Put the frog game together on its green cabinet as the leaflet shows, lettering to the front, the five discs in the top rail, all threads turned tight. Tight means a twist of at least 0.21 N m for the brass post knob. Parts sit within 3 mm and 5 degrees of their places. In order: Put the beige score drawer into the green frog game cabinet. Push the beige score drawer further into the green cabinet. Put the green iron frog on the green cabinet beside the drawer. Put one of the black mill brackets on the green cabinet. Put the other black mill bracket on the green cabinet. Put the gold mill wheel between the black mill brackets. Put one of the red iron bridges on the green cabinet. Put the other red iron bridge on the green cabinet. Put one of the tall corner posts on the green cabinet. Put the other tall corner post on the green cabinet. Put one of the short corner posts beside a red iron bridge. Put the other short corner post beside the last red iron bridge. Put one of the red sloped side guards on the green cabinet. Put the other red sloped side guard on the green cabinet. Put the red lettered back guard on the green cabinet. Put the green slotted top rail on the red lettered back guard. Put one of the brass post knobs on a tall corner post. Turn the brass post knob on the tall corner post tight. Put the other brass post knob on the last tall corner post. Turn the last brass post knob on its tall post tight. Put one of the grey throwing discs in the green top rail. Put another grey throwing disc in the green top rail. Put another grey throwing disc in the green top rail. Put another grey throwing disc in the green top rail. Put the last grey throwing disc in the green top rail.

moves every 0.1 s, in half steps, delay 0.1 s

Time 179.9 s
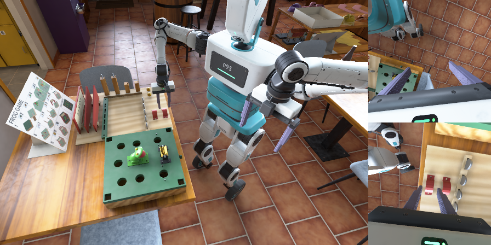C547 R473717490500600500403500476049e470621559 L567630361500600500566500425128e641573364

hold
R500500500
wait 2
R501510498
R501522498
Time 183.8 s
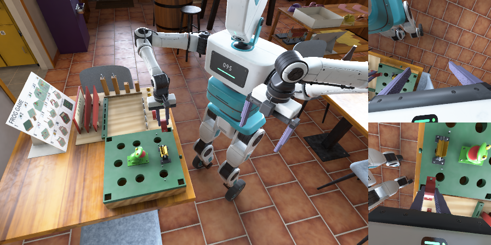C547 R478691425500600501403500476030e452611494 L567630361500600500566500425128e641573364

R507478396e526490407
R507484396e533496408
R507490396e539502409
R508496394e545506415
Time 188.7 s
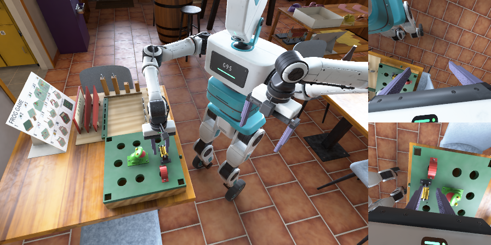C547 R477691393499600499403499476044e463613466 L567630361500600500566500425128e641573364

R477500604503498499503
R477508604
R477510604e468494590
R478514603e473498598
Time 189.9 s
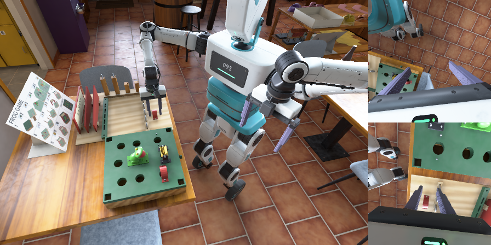C547 R462700461500600499403500476047e455616534 L567630361500600500566500425128e641573364

R479528596
R479536592
R481546584
R487554559
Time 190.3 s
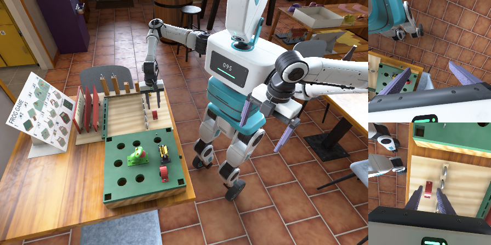C547 R458708481500600499403500476047e465620553 L567630361500600500566500425128e641573364

R493554533
R497542512
R501526503
R500512500
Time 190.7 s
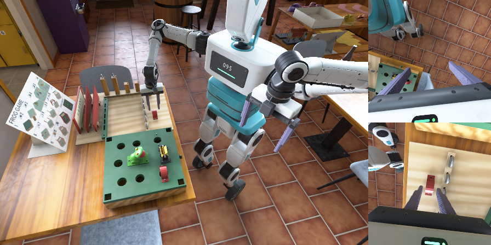C547 R457718486500600500403500476047e466622555 L567630361500600500566500425128e641573364

hold
hold
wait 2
R498510499
R498522499
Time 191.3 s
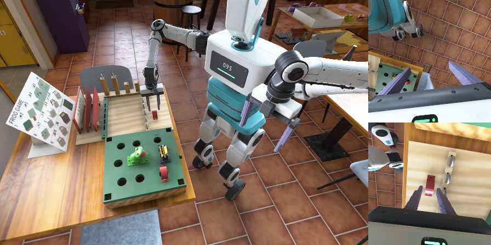C547 R457718486500600500403500476047e466622554 L567630361500600500566500425128e641573364

R500530500
R500532500e488500484
R500526500
R498516499
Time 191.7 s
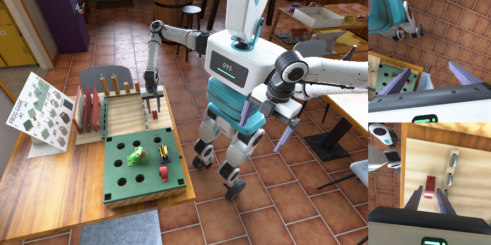C547 R457725486500600500403500476047e464622551 L567630361500600500566500425128e641573364

R502510501
hold
hold
R500500500500500500460
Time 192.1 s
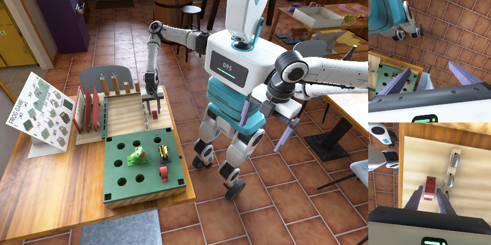C547 R457727486500600500403500476047e464622551 L567630361500600500566500425128e641573364

R500500500500500500460
R500500500500500500460
R500500500500500500464
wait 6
R498486499
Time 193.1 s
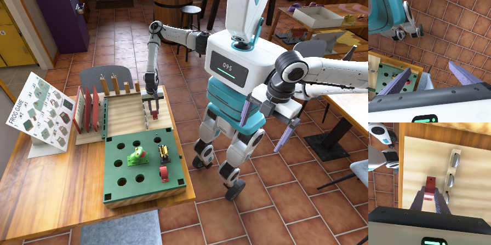C547 R457727486500600500403500476030e464622551 L567630361500600500566500425128e641573364

R500472496
R505452480500502500500
R510438459
R511436437500504500500
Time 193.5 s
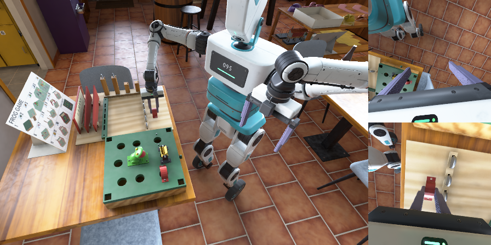C547 R457719482500600500403500477030e463621550 L567630361500600500566500425128e641573364

R515444423
R516450417
R516454412e466478415
R517458411e470474409
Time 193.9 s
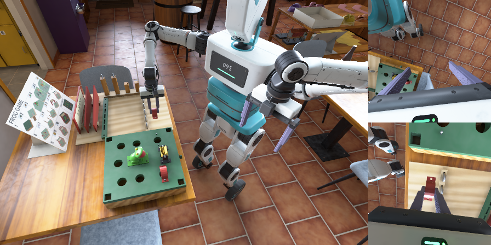C547 R461706465500600500402500478030e455617535 L567630361500600500566500425128e641573364

R518462409500498500500
R519464407
R519466407500496500500
R517472406
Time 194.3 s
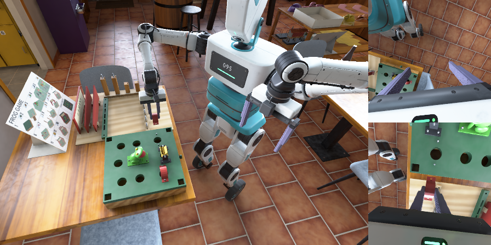C547 R465698444500600501403500477030e451613513 L567630361500600500566500425128e641573364

R517480406
R518496413
R515512426
R510528450e508508449
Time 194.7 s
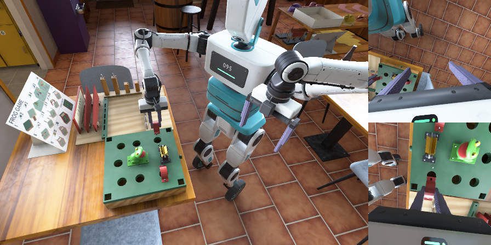C547 R469695425500600501403500476030e452613494 L567630361500600500566500425128e641573364

R503536474
R501530491
R498520499
R499510502
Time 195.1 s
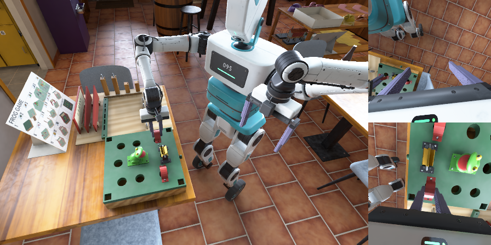C547 R469702419500600500403500476030e453616490 L567630361500600500566500425128e641573364

R501506503
hold
R500500500
hold
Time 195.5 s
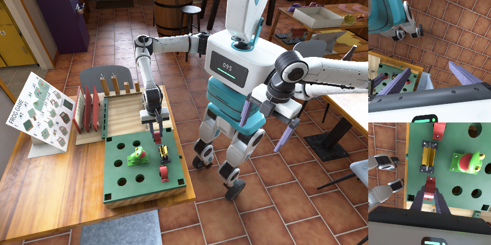C547 R469703419500600500403500476030e453616490 L567630361500600500566500425128e641573364

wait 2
R498504499498500499500
R498510499
R497510501498500499500
R500508500
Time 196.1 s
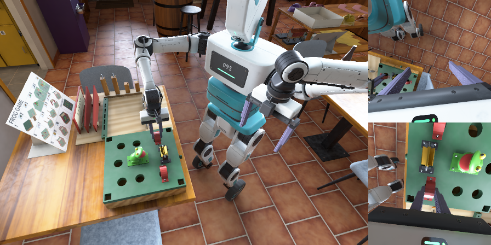C547 R469705419501600499403500476030e453617490 L567630361500600500566500425128e641573364

R500506500
R500508500
R500510500
R500514500
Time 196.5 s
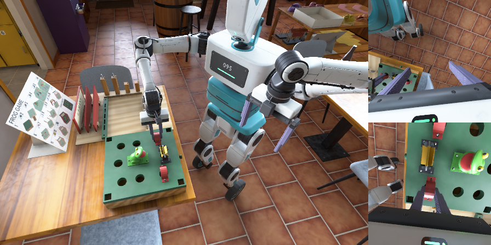C547 R469707419501600499403500476030e453618490 L567630361500600500566500425128e641573364

R500514500
R500510500
R500506500
hold
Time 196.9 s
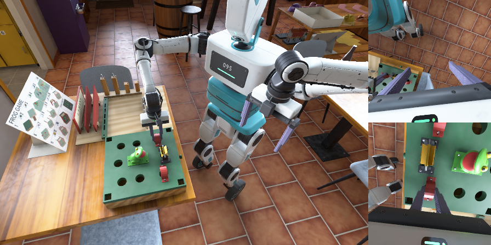C547 R469709419500600500403500476030e453619490 L567630361500600500566500425128e641573364

hold
R500504500500500500514
hold
hold
hold
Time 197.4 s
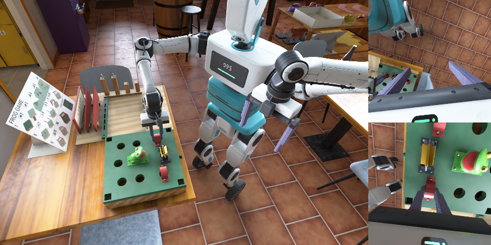C547 R469709419500600500403500476044e453619490 L567630361500600500566500425128e641573364

hold
hold
R500488500
R500470500
R500446500
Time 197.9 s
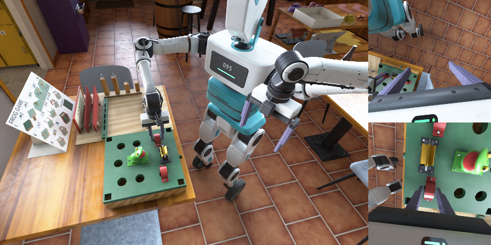C547 R469707419500600499403500476044e453618490 L567630361500600500566500425128e641573364

R500428500
R498426499
R500436500
R502456501
